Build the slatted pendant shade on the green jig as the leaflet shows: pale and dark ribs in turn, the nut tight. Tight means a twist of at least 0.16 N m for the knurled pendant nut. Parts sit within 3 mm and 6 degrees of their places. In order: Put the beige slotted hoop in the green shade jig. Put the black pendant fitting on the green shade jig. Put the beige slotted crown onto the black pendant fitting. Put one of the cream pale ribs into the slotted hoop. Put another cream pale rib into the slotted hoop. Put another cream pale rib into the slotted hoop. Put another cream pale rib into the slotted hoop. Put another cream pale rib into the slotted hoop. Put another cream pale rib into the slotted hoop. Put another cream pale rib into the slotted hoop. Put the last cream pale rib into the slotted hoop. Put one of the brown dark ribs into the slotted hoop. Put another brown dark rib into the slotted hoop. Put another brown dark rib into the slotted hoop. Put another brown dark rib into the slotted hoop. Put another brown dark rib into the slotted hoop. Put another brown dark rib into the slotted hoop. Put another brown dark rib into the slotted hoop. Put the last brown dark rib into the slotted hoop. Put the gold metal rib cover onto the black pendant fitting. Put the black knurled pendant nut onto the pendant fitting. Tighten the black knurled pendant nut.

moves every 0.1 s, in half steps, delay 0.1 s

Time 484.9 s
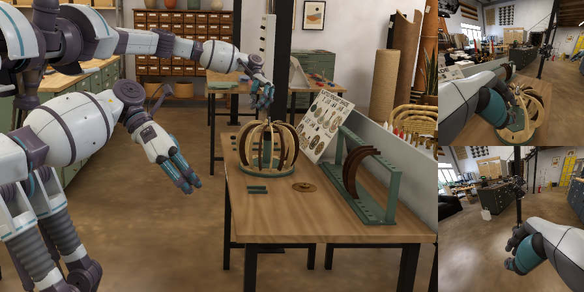C517 R486599489558581510517500401015t521540654i533575655m509575655e376577427 L541599718471580448425515565014t521460654i533425655m509425654e434537741

B514479522
B511483518
B509487514
B506490509
B503494505
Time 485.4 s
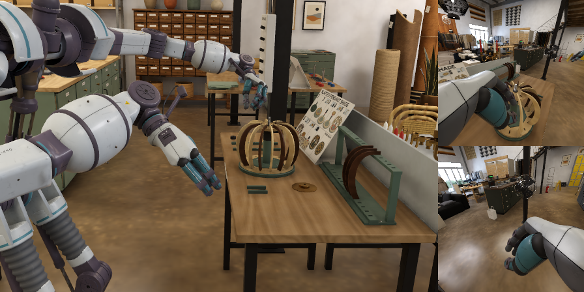C517 R495599487557581513523500403015t521540654i533575655m509575655e389577418 L535599720474580446421515560014t521460654i533425655m509425654e428537736

hold
hold
hold
hold
hold
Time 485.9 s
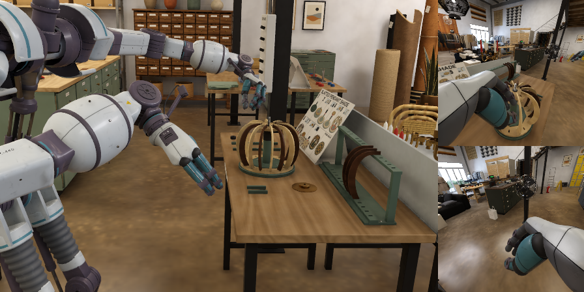C517 R495599487557581513523500403015t521540654i533575655m509575655e390577418 L535599720474580446421515560014t521460654i533425655m509425654e427537736

hold
hold
hold
hold
L508496489500492500500
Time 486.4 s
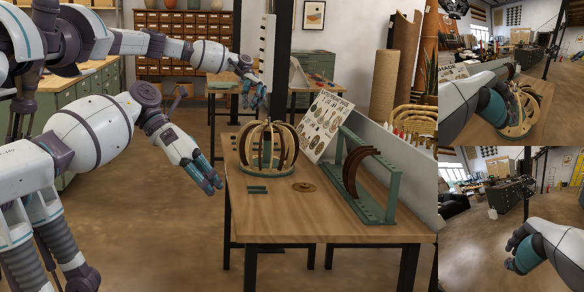C517 R495599487557581513523500403015t521540654i533575655m509575655e390577418 L535599720474580446421515560014t521460654i533425655m509425654e427537735

L519490472500482500500
L535482450500468500500
L547476430501456502500
L555472419503448501500
L559472415502446499500
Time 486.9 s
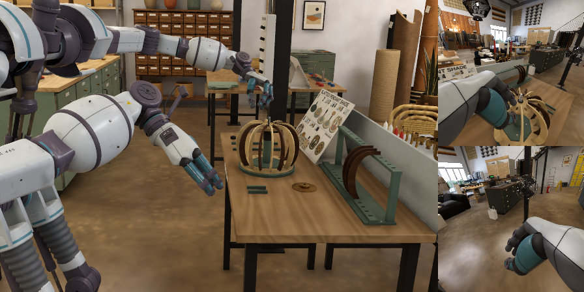C517 R495599487557581513523500403015t521540654i533575655m509575655e390577418 L544595708487580442408513538014t521460653i533425655m509425654e421534738

L555474419502450499500
L550476427502454499500
L544480434501458497500
L539484441499464498500
L534488448499468498500
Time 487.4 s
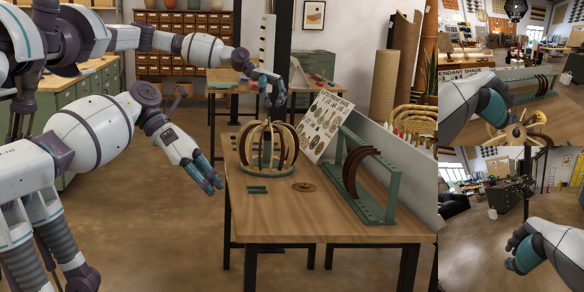C517 R495599487557581513523500403015t521540654i533575655m509575655e390577418 L558589689510581442401512498014t521460653i533425655m509425654e416530740

L533490451501470497500
L532492449501472497500
L532494449500472500500
L533496451500472500500
L534496453502472499500
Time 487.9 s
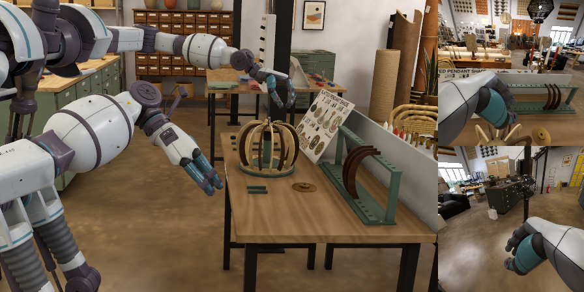C517 R495599487557581513523500403015t521540654i533575655m509575655e390577418 L567587676525581446405511472014t521460653i533425655m509425654e420533738

L540498443503466501500
L549500429501458502500
L558504417500452500500
L564510410502448499500
L566518407503444501500
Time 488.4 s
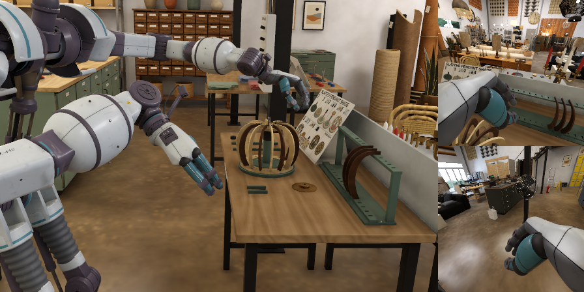C517 R495599487557581513523500403015t521540654i533575655m509575655e390577418 L580587660541581458420510441014t521460653i533425655m509425654e436541731

L566524407503442501500
L564532407501442502500
L561538409501444502500e621556364
L560542412503446501500e613546353
L559542415503448501500e602540342
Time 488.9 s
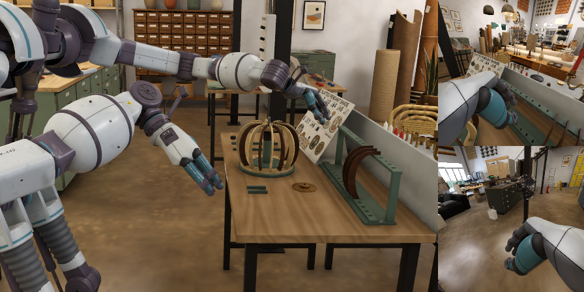C517 R495599487557581513523500403015t521540654i533575655m509575655e390577418 L599596635556581484462508408014t521460653i533425655m509425654e473559696

L559544415502448499500e592536332
L558542417502448499500e582526321
L553544420503450501500e571510316
L541532436503460501500e550504345
L527520457503474501500e528504386
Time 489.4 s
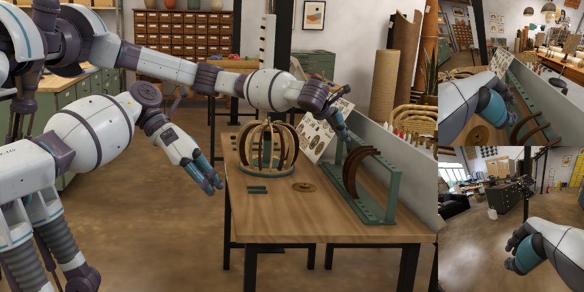C517 R495599487557581513523500403015t521540654i533575655m509575655e390577418 L613606616557581508503508400014t521460653i533425655m509425654e492564653

L513512482502486499500e512504437
hold
L497502504500498500500
hold
hold
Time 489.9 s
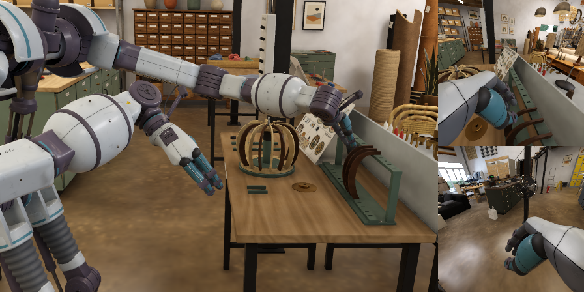C517 R494599487557581513523500403015t521540654i533575655m509575655e390577418 L614608614557581512510508401014t521460653i533425655m509425654e493565645

L501502497
hold
hold
L503504501
L505510502
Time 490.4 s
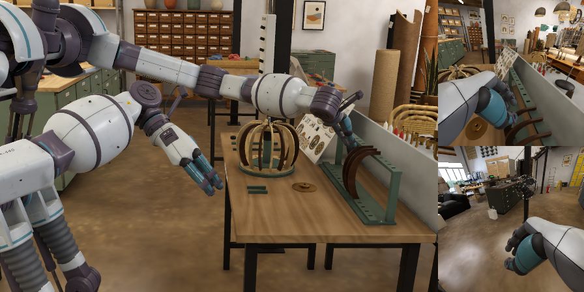C517 R495599487557581513523500403015t521540654i533575655m509575655e390577418 L615608614557581512510508401014t521460653i533425655m509425654e493565645

L511520499502500499500
L514524502
L515524503
L514520509
L508514507
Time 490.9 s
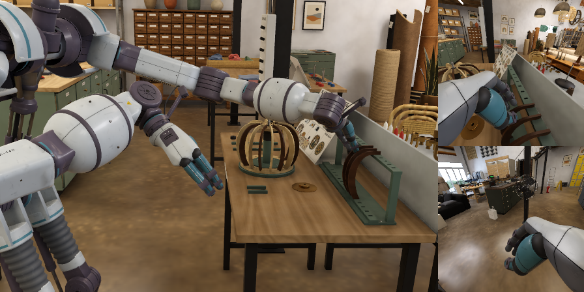C517 R495599487557581513523500403015t521540654i533575655m509575655e390577418 L618613614557581513510509401014t521460653i533425655m509425654e493566641

L505510504
hold
hold
hold
hold
Lt501493500i498503500m498505500
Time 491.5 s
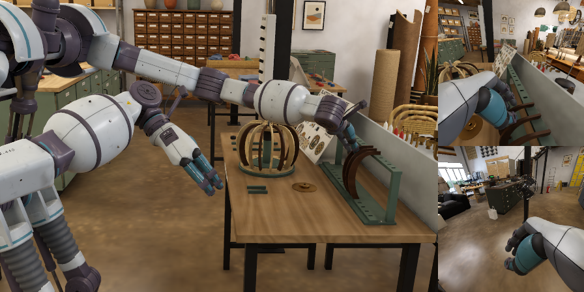C517 R495599487557581513523500403015t521540654i533575655m509575655e390577418 L619615615557581513510509401014t521460653i533425655m509425654e493567640

hold
Lt501492499i498503500m499505499
Li498504499m499506498
Lt501494498i499505499m499507497
Lt500492498i499505499m499507496
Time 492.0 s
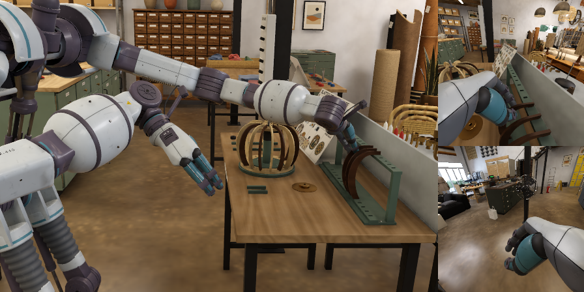C517 R495599487557581513523500403015t521540654i533575655m509575655e390577418 L619615615557581513510509401002t522453653i530430654m506431654e493567640

Lt500490497i500505499m500507496
Lt501488496i499506498m500507496
L501500502t501487496i499507497
Lt500487496i499508497
hold
hold
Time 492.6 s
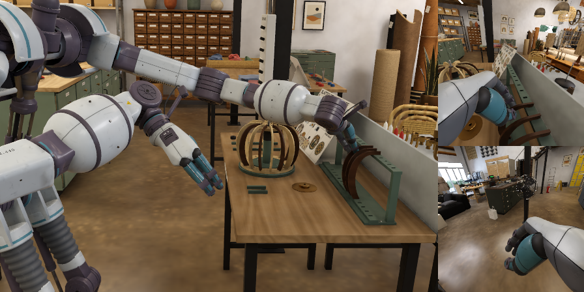C517 R495599487557581513523500403015t521540654i533575655m509575655e390577418 L619615615557581513510509401000t521453653i529432654m505432653e493567640

L500498500
L500494500
L500488500
L500484500
L498482501
L498482501
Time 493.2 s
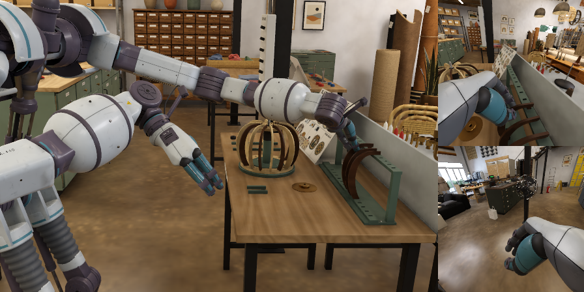C517 R495599487557581513523500403015t521540654i533575655m509575655e390577418 L619612615557581513510509401000t521453653i529432654m505433653e494566641

L500486500
L502492499
hold
L500500500
hold
hold
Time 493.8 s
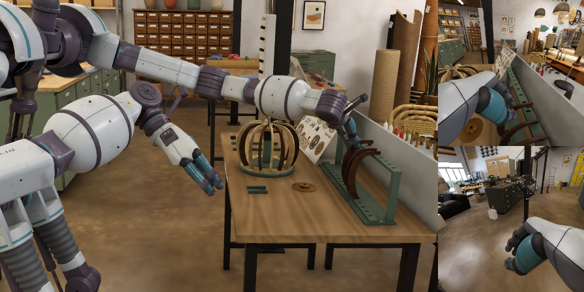C517 R495599487557581513523500403015t521540654i533575655m509575655e390577418 L619610615557581513510509401000t521453653i529432654m505433653e494565641

L483494502500506500500
L463488503500514500500e486504573
L441480513500524500500e472504614
L427474520497532499500e459504637
L429474537497536499500e447500645
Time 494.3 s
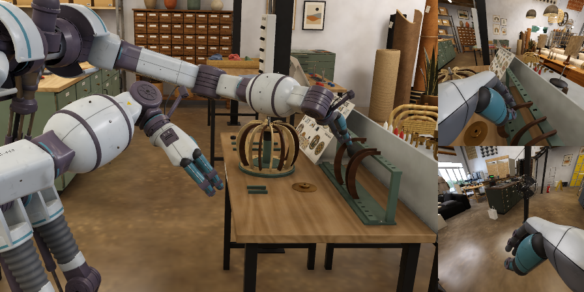C517 R495599487557581514523500403015t521540654i533575655m509575655e389577418 L608606617559581504494509401000t521453653i529432654m505433653e488566662

L442480553498538501500e443492641
L464486573498540501500e437482635
L481494589498540501500e431476627
L497496606496538502500e427470620
L504500615496538502500e424468610
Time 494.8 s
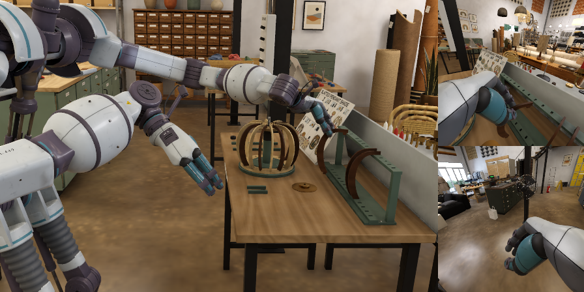C517 R495599487557581514523500403015t521540654i533575655m509575655e389577418 L600603632558580486464509407000t521453653i529432654m505433653e476563690

L509500620498540501500e424468601
L510496619497540499500e427464588
L510502619496540500500e431464575
L512498618496538500500e439464561
L511496621497538499500e449466549
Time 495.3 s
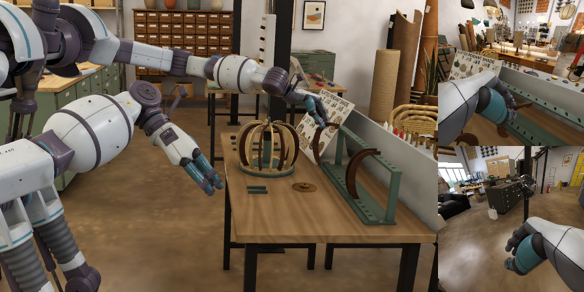C517 R495599487557581514523500403015t521540654i533575655m509575655e389577418 L602603662548581466434507425000t521453653i529432654m505433653e458555713

L509500617497538499500e460472539
L506496605496534497500e470474529
L498498591497530499500
L493494581499528498500
L485496575499528498500
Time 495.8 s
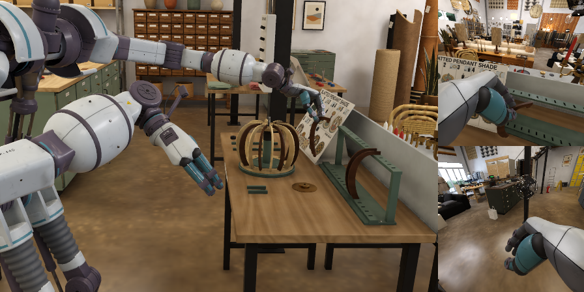C517 R495599487557581513523500403015t521540654i533575655m509575655e390577418 L602603690533581451413506451000t521453653i529432654m505433653e448547723

L479498572499528498500
L469498570497528499500
L456500571498532501500
L441500569498536501500
L427500563497538499500
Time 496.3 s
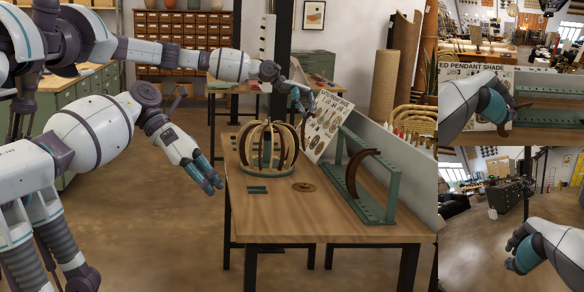C517 R495599487557581514523500403015t521540654i533575655m509575655e390577418 L591603708518580443403505477000t521453653i529432654m505433653e443549726

L416500555498538501500
L412500548498538501500
L417504532499538503500
L427510511499540503500
L442514485497540504500e508504494
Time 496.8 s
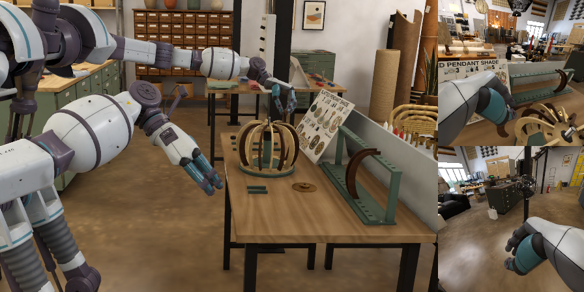C517 R495599487557581514523500403015t521540654i533575655m509575655e390577418 L571603718501580440400506507000t521453653i529432654m505433653e436549730

L457518461497538504500
L473516453500534504500
L482518457500526504500
L490510472499516503500
hold
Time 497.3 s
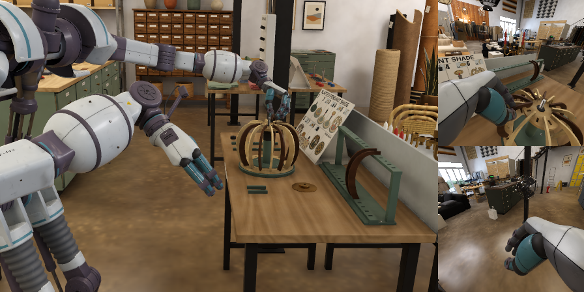C517 R495599487557581513523500403015t521540654i533575655m509575655e390577418 L561608708482579442406505535000t521453653i529432654m505433652e440552727

hold
L500500500
hold
hold
hold
hold
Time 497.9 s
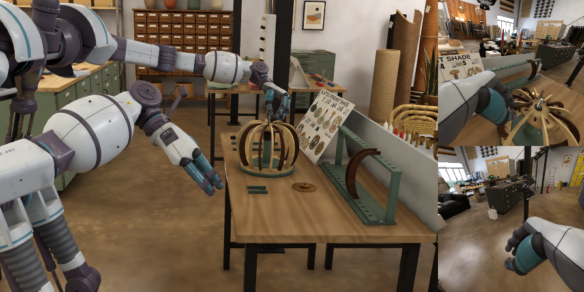C517 R495599487557581513523500403015t521540654i533575655m509575655e390577418 L561608708481579442407504536000t521453653i529432654m505433652e440552727

L500502500500502500500
L501504502
L504508503499504503500
L505510502499506503500
L506510499499506503500
L503508501
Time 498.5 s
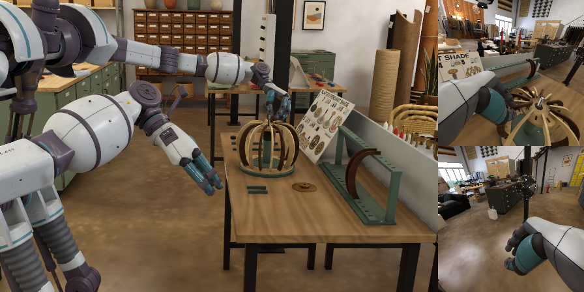C517 R495599487557581513523500403015t521540654i533575655m509575655e390577418 L562609708479578442408503538000t521453653i529432654m505433652e443554724

L500504500500502500500
hold
L500500500
hold
hold
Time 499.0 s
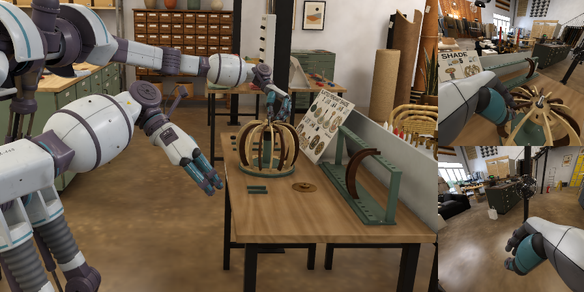C517 R495599487557581513523500403015t521540654i533575655m509575655e390577418 L562610708477578442408503540000t521453653i529432654m505433652e445555723

hold
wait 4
L498500501
hold
L498500501502498499500
hold
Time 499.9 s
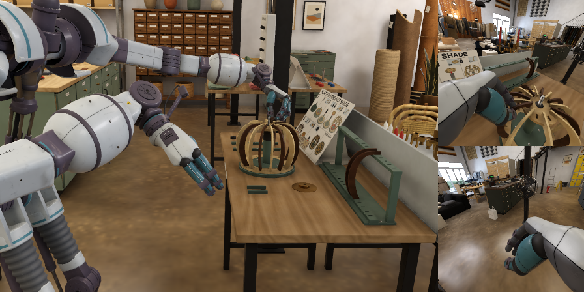C517 R495599487557581513523500403015t521540654i533575655m509575655e390577418 L562610708477578442408503540000t521453653i529432654m505433652e445554724

hold
hold
hold
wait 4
L502500499498500501500
L501502497497500499500
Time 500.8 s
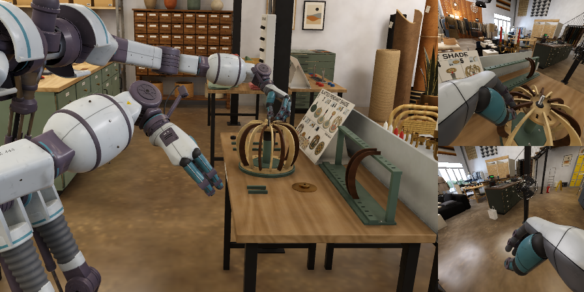C517 R495599487557581513523500403015t521540654i533575655m509575655e390577418 L562610708478579442408503539000t521453653i529432654m505433652e444554724

hold
hold
hold
hold
hold
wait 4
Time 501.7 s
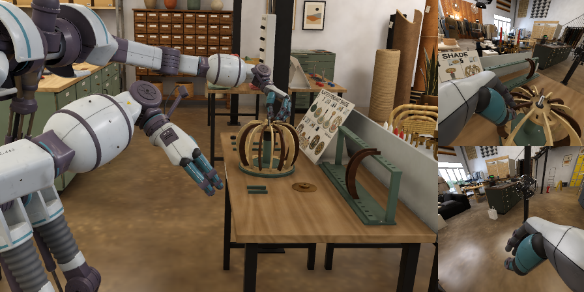C517 R495599487557581513523500403015t521540654i533575655m509575655e390577418 L562610708478578442408504539000t521453653i529432654m505433652e444555724

hold
L500500500501500502500
hold
hold
L500500500502500499500
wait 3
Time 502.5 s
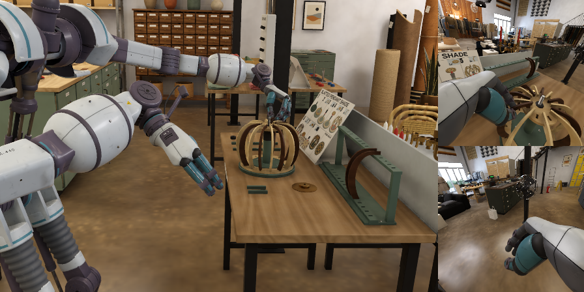C517 R495599487557581513523500403015t521540654i533575655m509575655e390577418 L562611708478579443408503539000t521453653i529432654m505433652e444554724

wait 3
L500502500
hold
L500504500
L500504500
hold
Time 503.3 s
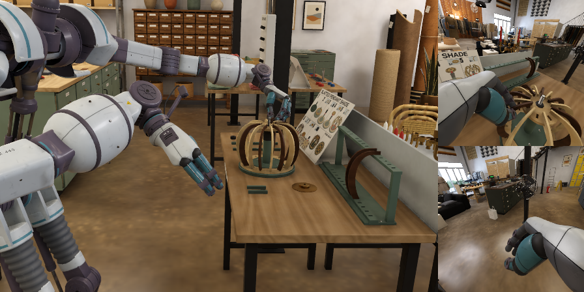C517 R495599487557581513523500403015t521540654i533575655m509575655e390577418 L562611708478579442408503539000t521453653i529432654m505433652e444555724

hold
hold
hold
L500502500
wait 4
L500504500
L500508500
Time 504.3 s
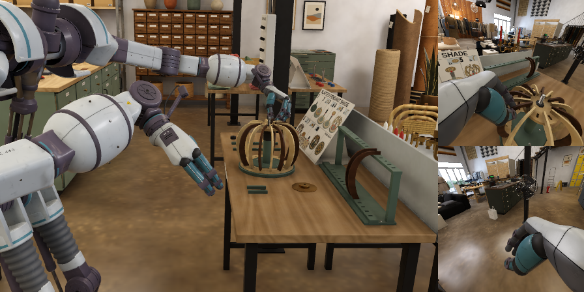C517 R495599487557581513523500403015t521540654i533575655m509575655e390577418 L562612708478579442408503539000t521453653i529432654m505433653e444555724

L500510500
L500506500
hold
hold
hold
Lt500498500i500504499m500501500
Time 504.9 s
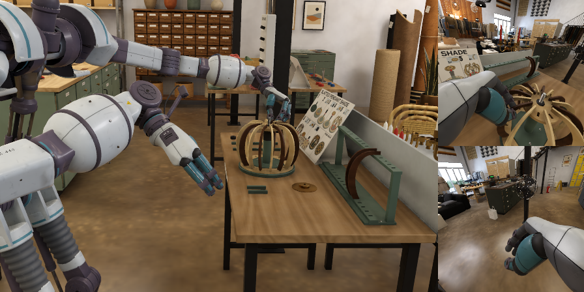C517 R495599487557581513523500403015t521540654i533575655m509575655e390577418 L562613708478579442408503539000t521453653i529432654m505433652e445555723

L498500501t500501500i500501500m500501500
Li500499500m500499500
L498500501
Lt500500499i500499500m500498500
Lt500501500i500499500
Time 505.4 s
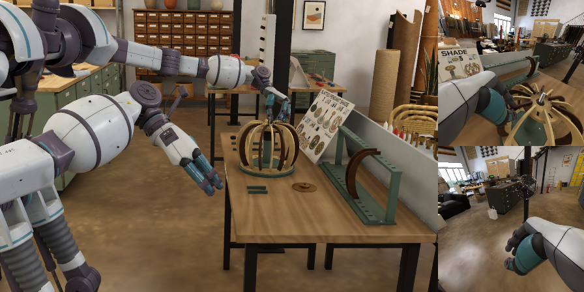C517 R495599487557581513523500403015t521540654i533575655m509575655e390577418 L561613708478579443408503539003t521455654i529431654m505432653e444555723

Lt500504500i499496500m499496500
Lm499497500
Lt500504500i501497500m501498500
L501496502t500502500i503498500m502498501
L503486510m502498501
L509472513500498500500i503499500m503497501
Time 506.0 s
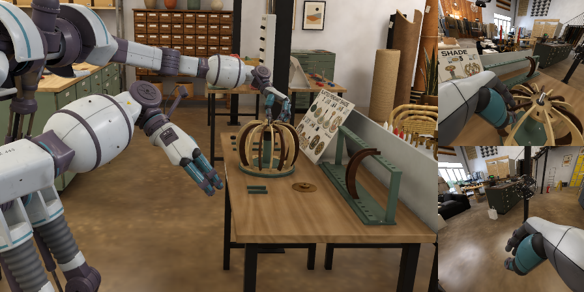C517 R495599487557581513523500403015t521540654i533575655m509575655e390577418 L561613708478579443408503539012t521460654i530426654m506428653e444555723

L516458505500490500500
L521448484500478500500
L528446454502462499500t500499500e442454544
L530452428501452497500
L532464411501448497500
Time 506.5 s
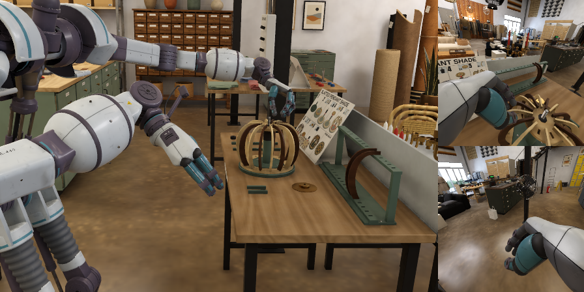C517 R495599487557581513523500403015t521540654i533575655m509575655e390577418 L567602706487579440403502525014t521460654i533426654m509425654e439549728

L534478410501450497500
L532488420501456497500
L529496431500464496500
L526500434501466497500
L525500435501468497500
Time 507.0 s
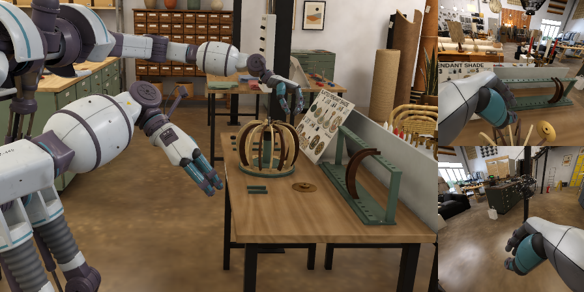C517 R495599487557581513523500403015t521540654i533575655m509575655e390577418 L576597685512580441401503484013t521459653i533425654m509425654e432542733

L525498435501468497500
L525502435502468499500
L529500431502466499500
L533500426502462499500e549524470
L538502417504458498500
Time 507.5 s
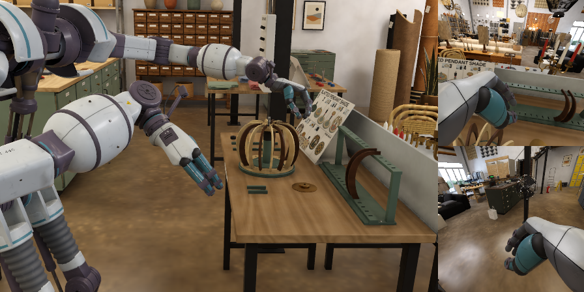C517 R495599487557581513523500403015t521540654i533575655m509575655e390577418 L585596666531580448412504453013t521459653i533425654m509425654e440546728

L541500406504454498500
L544500398504450498500
L547500396504446500500
L549502395504446500500e612550378
L548500393504446500500e611540363
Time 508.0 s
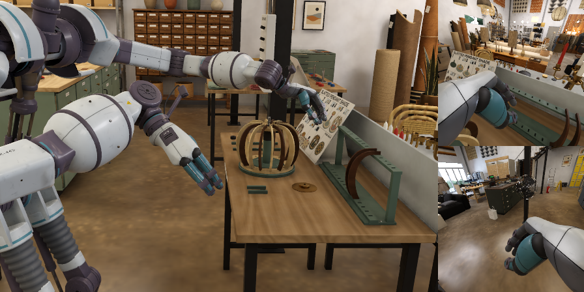C517 R495599487557581513523500403015t521540654i533575655m509575655e390577418 L595596645549580465436506423013t521459653i533425654m509425654e458557712

L548504393504448500500e608532348
L546514394505448502500e601530334
L545524400504446503500e590522322
L541534406504448503500e575516316
L537542415505452502500e562500321
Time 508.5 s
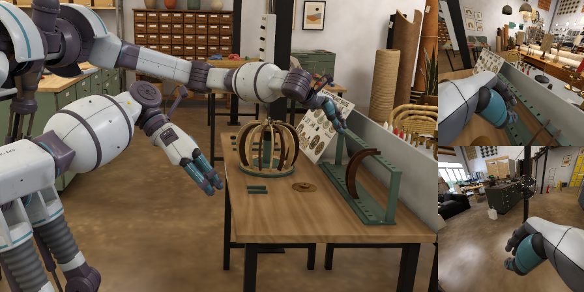C517 R495599487557581513523500403015t521540654i533575655m509575655e390577418 L608599620558581492478506403013t521459653i533425654m509425654e484565673

L527546431504458503500e545496341
L520534451503468501500e528494372
L509520475503484501500
hold
hold
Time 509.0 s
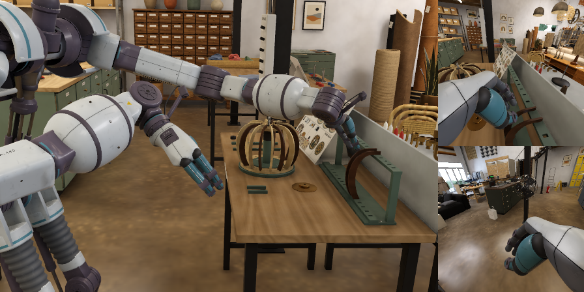C517 R495599487557581513523500403015t521540654i533575655m509575655e390577418 L615607605557581512509508401013t521459653i533425654m509425654e494565638

hold
hold
hold
hold
L502504499
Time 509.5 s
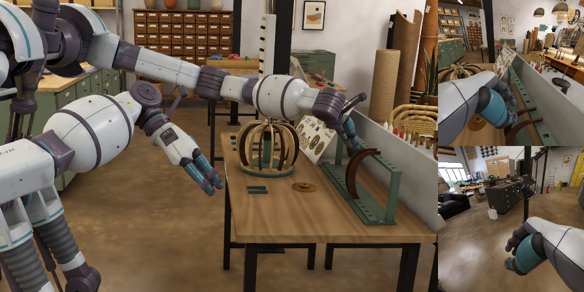C517 R495599487557581513523500403015t521540654i533575655m509575655e390577418 L615608605557581512509509401013t521459653i533425654m509425654e494565638

L505510502500498500500
L510520502
L516526501502500499500
L515526503
L513520507
